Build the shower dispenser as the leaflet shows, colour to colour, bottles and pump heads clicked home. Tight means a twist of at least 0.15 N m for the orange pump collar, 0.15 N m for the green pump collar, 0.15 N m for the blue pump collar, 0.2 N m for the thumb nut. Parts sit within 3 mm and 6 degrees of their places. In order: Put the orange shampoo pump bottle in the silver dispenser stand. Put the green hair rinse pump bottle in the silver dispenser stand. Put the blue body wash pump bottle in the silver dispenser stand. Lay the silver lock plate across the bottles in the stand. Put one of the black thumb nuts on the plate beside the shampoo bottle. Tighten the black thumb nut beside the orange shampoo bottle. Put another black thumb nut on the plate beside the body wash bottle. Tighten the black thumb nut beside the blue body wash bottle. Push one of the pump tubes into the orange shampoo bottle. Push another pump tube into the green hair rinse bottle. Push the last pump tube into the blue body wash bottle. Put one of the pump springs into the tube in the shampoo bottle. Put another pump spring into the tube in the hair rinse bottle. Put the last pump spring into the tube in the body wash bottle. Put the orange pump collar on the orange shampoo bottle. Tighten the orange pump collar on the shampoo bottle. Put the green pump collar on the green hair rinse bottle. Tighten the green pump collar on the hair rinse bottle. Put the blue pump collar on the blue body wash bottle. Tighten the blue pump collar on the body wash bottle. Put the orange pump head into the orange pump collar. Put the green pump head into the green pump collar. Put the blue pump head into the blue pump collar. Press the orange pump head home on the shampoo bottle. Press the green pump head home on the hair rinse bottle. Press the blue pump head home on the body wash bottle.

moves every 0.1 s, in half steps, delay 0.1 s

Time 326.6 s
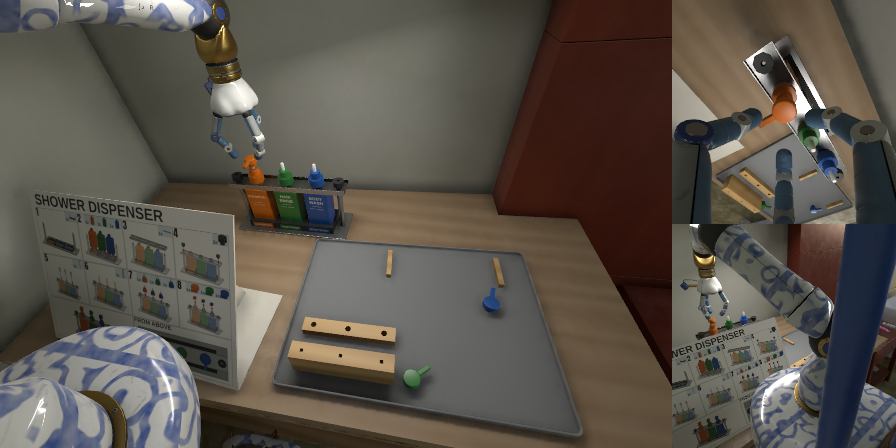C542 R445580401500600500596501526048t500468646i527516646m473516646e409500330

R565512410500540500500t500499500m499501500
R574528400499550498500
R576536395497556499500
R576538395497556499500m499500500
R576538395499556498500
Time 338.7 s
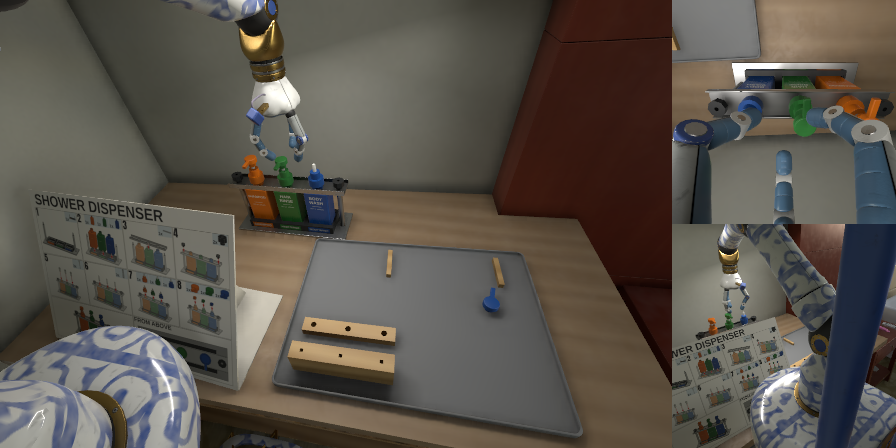C542 R469579394500600502426499567051t500467647i529517646m471517646e433492325

R604516425498474501500
R606532424500472500500e550494479
R604540425499472498500
R601548426499472498500
R601552426499474498500
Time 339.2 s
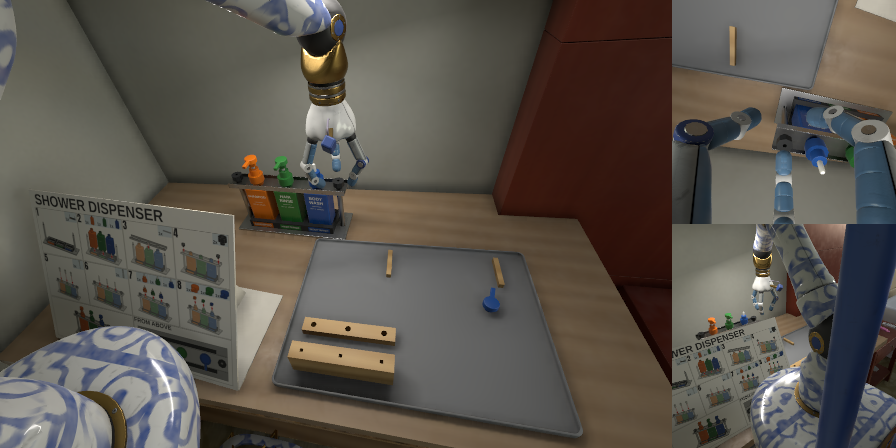C542 R495585374500600501412499548051t500467647i529517646m471517646e445489318

R598554425500474500500
R599554427500474500500
R599554427499474498500
R599554427499474498500
R599554427499474498500
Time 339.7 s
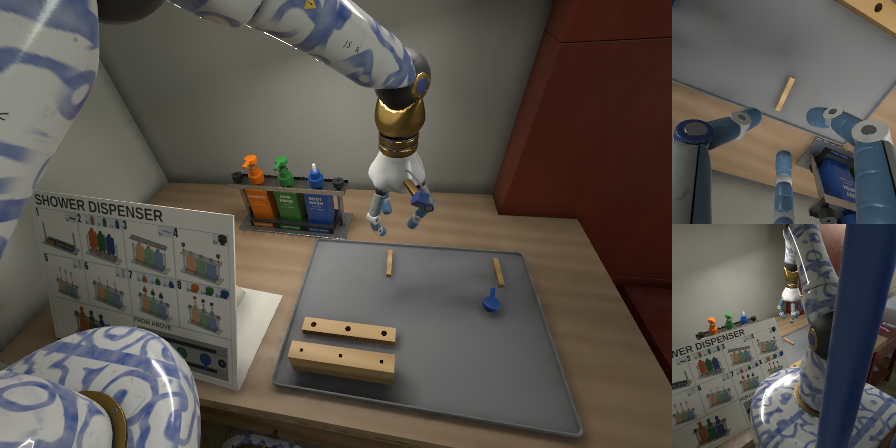C542 R521600355499600500403499525051t500467647i529517646m471517646e464495313

R599554427500474500500e568550477
R599554427500474500500
R598554430501474497500
R596552430501476497500
R587546436499478498500
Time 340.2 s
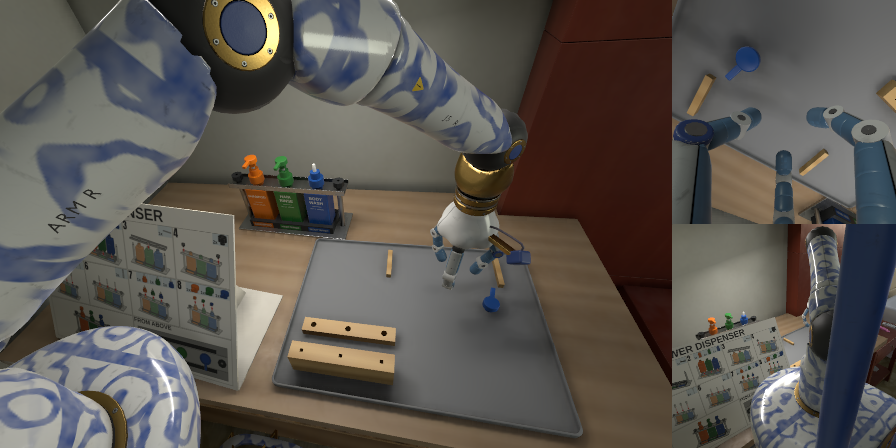C542 R547614336499600500400499501051t500467647i529517646m471517646e483509306

R567536452499482498500
R544524469501488497500
R522512485
hold
R500500500
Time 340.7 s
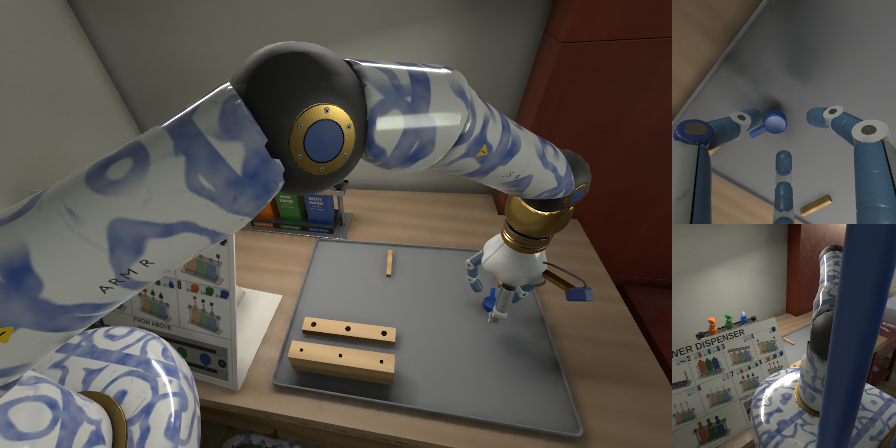C542 R560621326499600500401499490051t500467647i529517646m471517646e493522299

R500500500500500500500
R500500500
hold
R499500503t500503500i498499500m502499500
R502510512t500505500i496498500m504498500
R505522519500498500500t500505500m504498500
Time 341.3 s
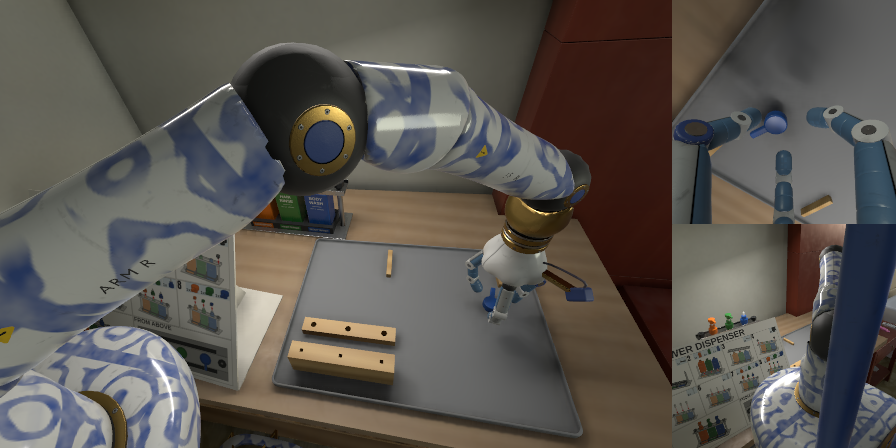C542 R560621326499600500401500490051t500467647i529517646m471517646e493522299

R506532515t500505500i496498500m504498500
R502532506i496498500m504498500
R500520500t500502499i498499499m503499499
Rt500509497i489494496m511494496
R500500500t500502500i498499500m502499500
